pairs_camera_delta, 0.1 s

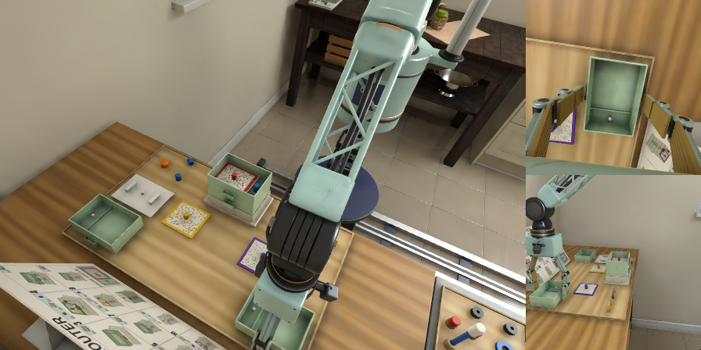R 29 317 705, -9 68 73, -46 62 -63, 124. Base. Camera 784, 9 -67 -73

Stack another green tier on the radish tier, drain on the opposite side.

position x=+0 y=+0 z=+0 grip=-26
